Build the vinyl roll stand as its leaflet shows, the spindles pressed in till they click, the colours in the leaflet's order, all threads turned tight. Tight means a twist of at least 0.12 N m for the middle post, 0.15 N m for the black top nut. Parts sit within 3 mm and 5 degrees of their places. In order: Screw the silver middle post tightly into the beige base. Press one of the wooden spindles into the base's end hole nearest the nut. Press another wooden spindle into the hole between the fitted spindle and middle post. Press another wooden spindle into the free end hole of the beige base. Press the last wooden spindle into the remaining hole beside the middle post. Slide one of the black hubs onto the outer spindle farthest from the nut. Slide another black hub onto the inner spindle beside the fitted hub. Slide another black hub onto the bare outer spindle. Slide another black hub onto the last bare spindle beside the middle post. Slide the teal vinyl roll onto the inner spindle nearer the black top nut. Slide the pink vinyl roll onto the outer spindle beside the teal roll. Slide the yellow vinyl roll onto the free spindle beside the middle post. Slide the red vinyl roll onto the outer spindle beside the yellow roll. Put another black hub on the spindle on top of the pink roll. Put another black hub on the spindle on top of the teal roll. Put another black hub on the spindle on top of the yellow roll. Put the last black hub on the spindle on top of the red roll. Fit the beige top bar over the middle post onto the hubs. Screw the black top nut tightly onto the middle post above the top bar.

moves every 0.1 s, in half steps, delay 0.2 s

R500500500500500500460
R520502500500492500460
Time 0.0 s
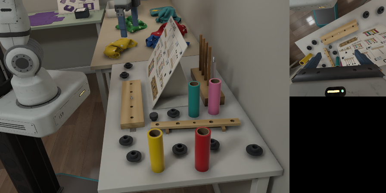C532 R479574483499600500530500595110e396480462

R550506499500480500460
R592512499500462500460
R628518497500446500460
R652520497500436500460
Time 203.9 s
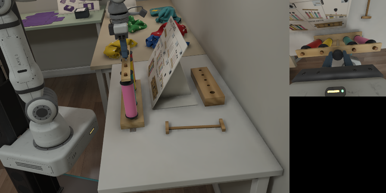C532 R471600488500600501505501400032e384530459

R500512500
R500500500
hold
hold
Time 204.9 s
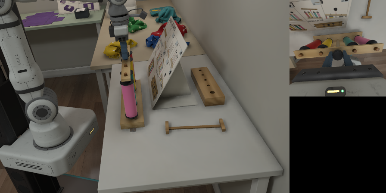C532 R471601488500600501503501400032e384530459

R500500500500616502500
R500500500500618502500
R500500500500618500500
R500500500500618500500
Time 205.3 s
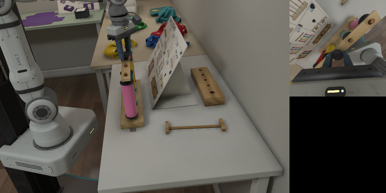C532 R471601488499600501432500427032e384530459

R500500500500618500500
R500500500500618502500
R500500500500616500500
R500500500500618500500
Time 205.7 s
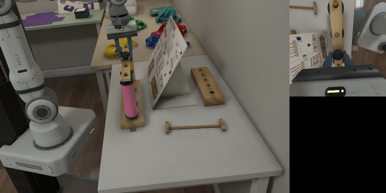C532 R471601488500600501400500500032e384530459

R500500500500618502500
R500500500500618502500
R500500500500612502500
R500500500500588500500
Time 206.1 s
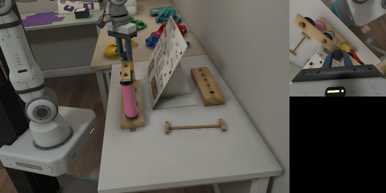C532 R471601488499600500432499573032e384530459

R500500500500560500500
R500500500500544500500
R500500500500540500500
R500500500500538500500
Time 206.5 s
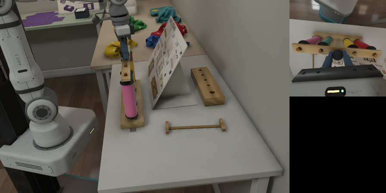C532 R471601488499600500481500598032e384530459

R500500500500542500500
R500500500500568500500
R500500500500598500500
R500500500500614500500
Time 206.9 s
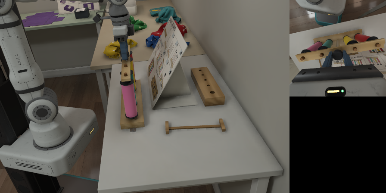C532 R471601488499600500511500599032e384530459

R500500500500618500500
R500500500500618500500
R500500500500618500500
R500500500500618500500
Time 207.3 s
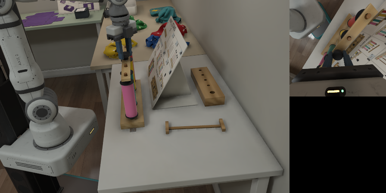C532 R471601488499600500578501563032e384530459

R500500500500612500500
R500500500500588500500
R500500500500560500500
R500500500500542500500
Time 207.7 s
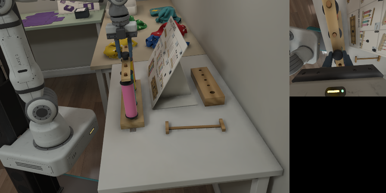C532 R471601488499600500599501490032e384530459

R500500500500538500500
R500500500500538500500
R500500500500544500500
R498500500500570500500
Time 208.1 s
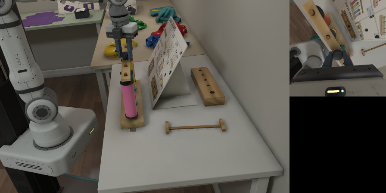C532 R471601488499600501591501459032e384530459

R498500500500590500500
R500500500500568500500
R500500500500530500500
hold
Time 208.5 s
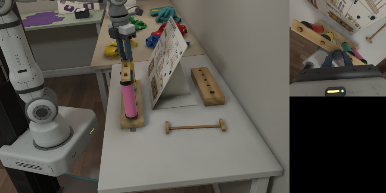C532 R471601488500600501561501421032e384530459

hold
R500500500500500500510
R500500500500500500508
hold
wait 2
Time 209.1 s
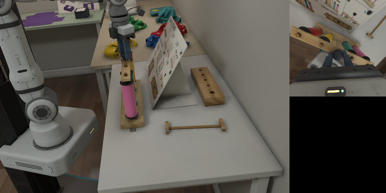C532 R471601488500600501556501417032e384530459

hold
R500500500500492500500
R500500500500454500500
R500500500500412500500
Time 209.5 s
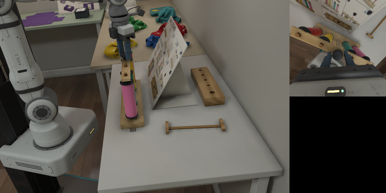C532 R471601488500600501557501418040e384530459

R500498500500388500500
R500498500500384500500
R500500500500384500500
R500500500500382500500
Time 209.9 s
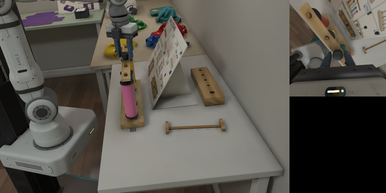C532 R471601488499600501593501464040e384530459

R500500500500382500500
R500500500500382500500
R500500500500382500500
R502500500500382500500
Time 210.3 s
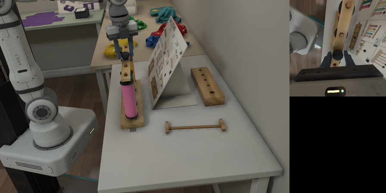C532 R471601488499600500590500543040e384530459

R500500500500382500500
R500500500500382500500
R500498500500384500500
R500498500500384500500
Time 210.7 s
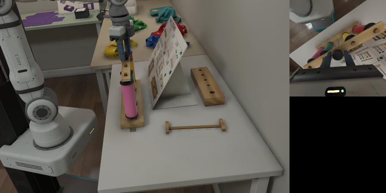C532 R471601488499600500530500595040e384530459

R500500500500382500500
R500500500500382500500
R500500500500382500500
R500500500500382500500
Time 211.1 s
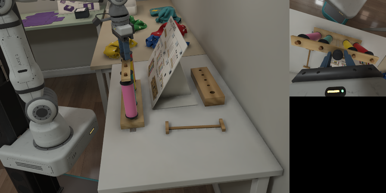C532 R471601488499600501451499587040e384530459

R498500500500382500500
R498500500500382500500
R500500500500384500500
R500500500500384500500
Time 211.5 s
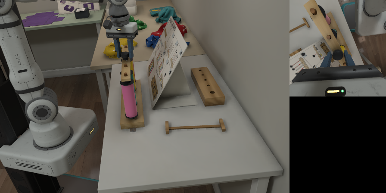C532 R471601488499600500403499524040e384530459

R500500500500382500500
R500500500500382500500
R500498500500382500500
R500498500500382500500
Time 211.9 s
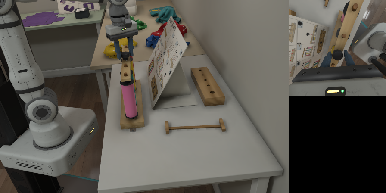C532 R471601488499600500416499446040e384530459

R498500500502382500500
R500500500502390500489
R500500500500428500500
hold
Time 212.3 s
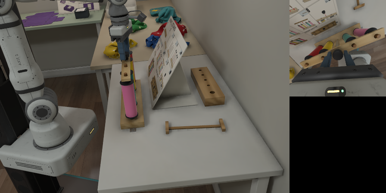C532 R471601488499600501482500402040e384530459

hold
R500500500500508500500
R500500500500548500496
R500500500500594500500
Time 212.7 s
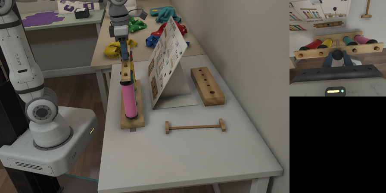C532 R471601488499600500503500400033e384530459

R500500500500620500500
R500500500500626500500
R500500500500628500500
R500500500500628500500
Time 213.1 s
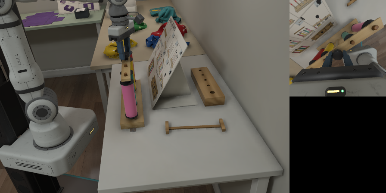C532 R471601488499600501444500417033e384530459

R500500500500626500500
R500500500500626500500
R500500500500626500500
R500500500500626500500
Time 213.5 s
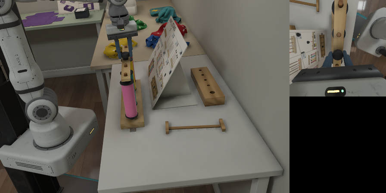C532 R471601488500600501400500491033e384530459

R500500500500628502500
R500500500500628502500
R500500500500626500500
R500500500500626500500
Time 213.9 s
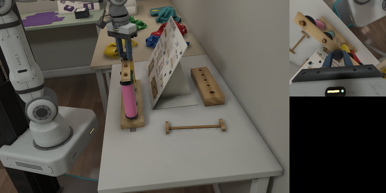C532 R471601488500600501430499571033e384530459

R500500500500628500500
R500500500500628500500
R500500500500626500500
R500500500500626500500
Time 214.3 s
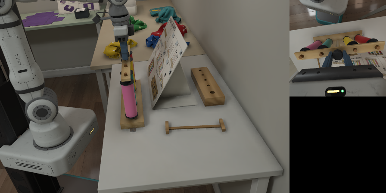C532 R471601488500600500511500599033e384530459

R500500500500626500500
R500500500500626500500
R500500500500628500500
R500500500500628500500
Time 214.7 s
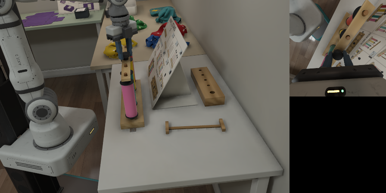C532 R471602488499600500583500556033e384530459

R498500500500626500500
R498500500500626500500
R500500500500628500500
R500500500500620500500
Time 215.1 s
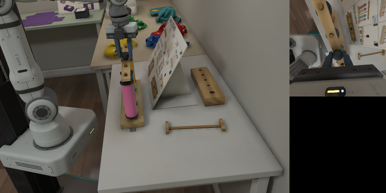C532 R471602488499600500596501472033e384530459

R500500500500578500500
R500500500500532500500
hold
hold
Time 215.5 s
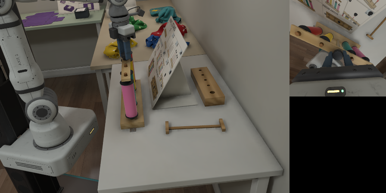C532 R471602488499600500557501418033e384530459

R500500500500500500510
R500500500500500500507
hold
hold
R500500500500492500500
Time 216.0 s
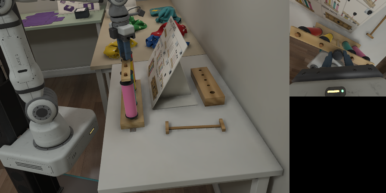C532 R471602488499600500556501417039e384530459

R500500500500454500500
R500500500500412500500
R500500500500388500500
R500500500500384500500
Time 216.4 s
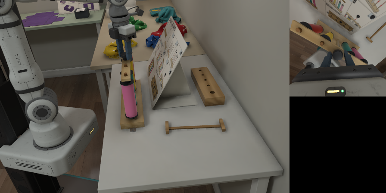C532 R471602488499600500572501430040e384530459

R500500500500382500500
R500498500500382500500
R500498500500382500500
R500500500500384500500
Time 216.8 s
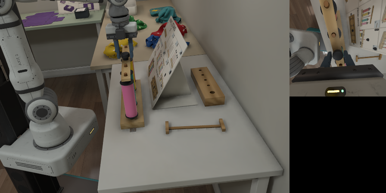C532 R471602488499600500600501504040e384530459

R500500500500384500500
R500500500500382500500
R502500500500382500500
R500500500500382502500
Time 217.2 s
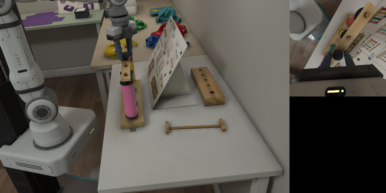C532 R471602488500600500566500575040e384530459

R500500500500382502500
R500500500500382500500
R500500500500382500500
R500500502500382500500
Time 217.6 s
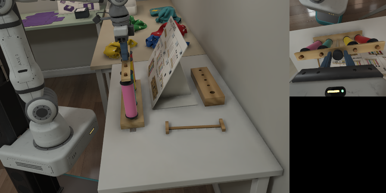C532 R471602488499600500490500599040e384530459

R500500502500384500500
R500498500500384500500
R498498500500382500500
R500500500500382500500
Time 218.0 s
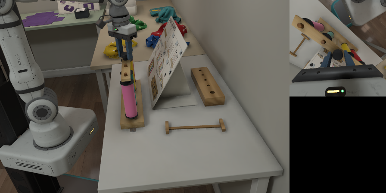C532 R471602488499600500421499561040e384530459

R500500500500382500500
R500500500500382500500
R500500500500382500500
R498500500500382500500
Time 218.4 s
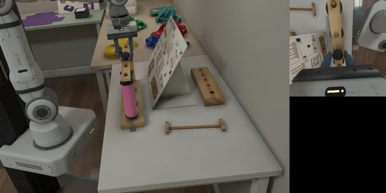C532 R471602488499600500401499483040e384530459

R500500498500384500500
R500500498500384500500
R500500500500382500500
R500500500500388500490
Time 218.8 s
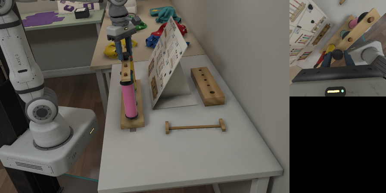C532 R471602488499600500444500417040e384530459

R500498500500428500500
R500500500500470500500
R500500500
R500500500500508500500
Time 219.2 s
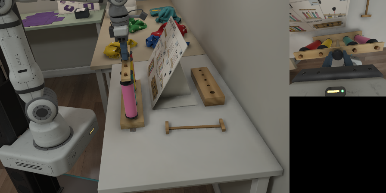C532 R471602488499600500503500400033e384530459

R500500500502550500496
R500500500500594500500
R500500500500620500500
R500500500500626500500
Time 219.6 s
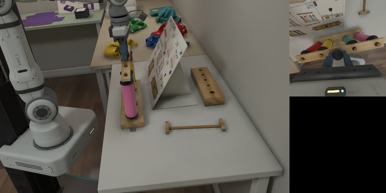C532 R471602488499600500483500401033e384530459

R500500500500628500500
R500500500500628500500
R500500500500626500500
R500500500500626500500
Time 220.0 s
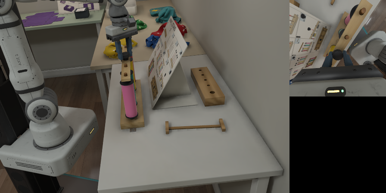C532 R471602488499600500414499450033e384530459

R500500500500626500500
R500500500500628500500
R500500500500628500500
R500500500500626500500
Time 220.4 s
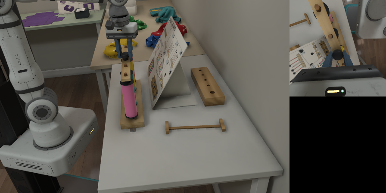C532 R471602488499600500406499534033e384530459

R500500500500626500500
R500500500500626500500
R500500500500628500500
R500500500500628500500
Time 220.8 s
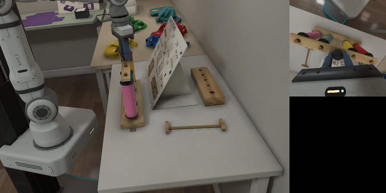C532 R471602488499600500467499594033e384530459

R500500500500626500500
R500500500500626500500
R498500500500626500500
R498500500500628500500
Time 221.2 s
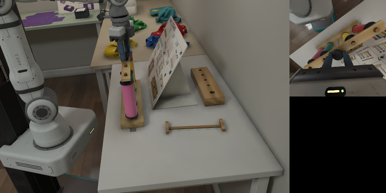C532 R471602488500600500551500586033e384530459

R500500500500628500500
R500500500500626500500
R500500500500626500500
R498500500500626500500
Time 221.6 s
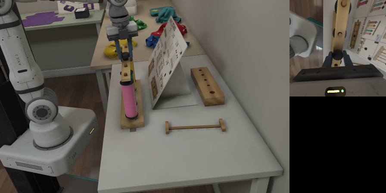C532 R471602488500600500599500515033e384530459

R500500500500628500500
R500500500500620500500
R500500500500578500500
R500500500500532500500
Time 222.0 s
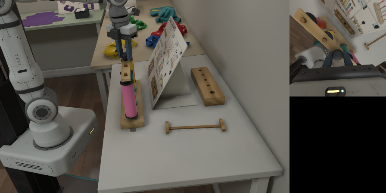C532 R471602488499600500575500433033e384530459

hold
hold
R500500500500500500510
R500500500500500500507
hold
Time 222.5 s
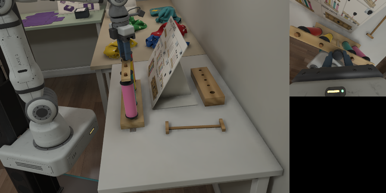C532 R471602488499600500557500418033e384530459

hold
R500498500500492500500
R500498500500454500500
R500500500500412500500
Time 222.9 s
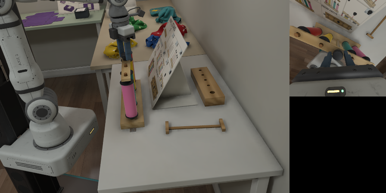C532 R471602488499600500557500418040e384530459

R500500500500388500500
R500500500500384500500
R500500500500382500500
R500500500500382500500
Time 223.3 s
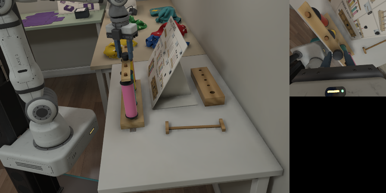C532 R471602488500600500593500464040e384530459

R500500500500382500500
R500500500500382502500
R500500500500382502500
R502500500500384500500
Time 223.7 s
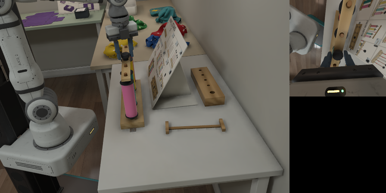C532 R471602488500600500590500544040e384530459

R500498500500384500500
R500498500500382500500
R500500502500382500500
R500500500500382500500
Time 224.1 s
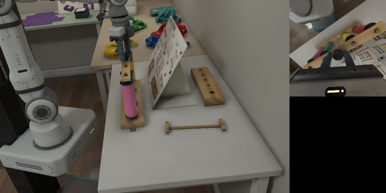C532 R471602488499600500530500595040e384530459

R500500500500382500500
R500500500500382500500
R500500502500384500500
R500500500500382500500
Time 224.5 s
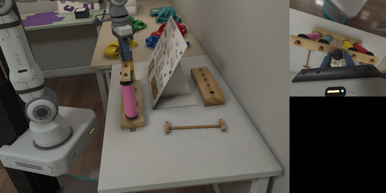C532 R471602488499600500451499587040e384530459

R500500500500382500500
R500500500500382500500
R498500500500384500500
R498500500500382500500
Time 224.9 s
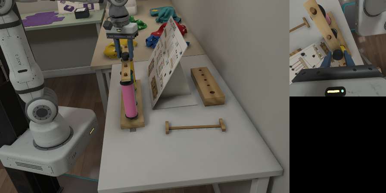C532 R471602488499600500403499524040e384530459

R500498500500382500500
R500498500500382500500
R500500500500384500500
R500500498500382500500
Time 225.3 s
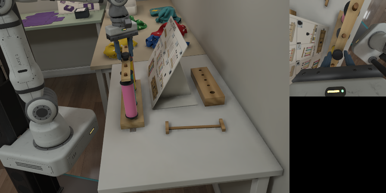C532 R471602488499600500416500445040e384530459

R500500498500382500500
R500500500500390500490
R500500500500428500500
hold
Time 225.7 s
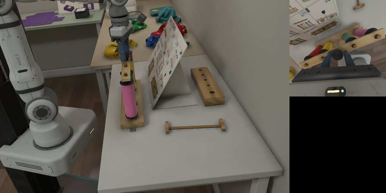C532 R471602488499600500482500402040e384530459

hold
R500500500500508500500
R500500500500548500500
R500500500500594500496
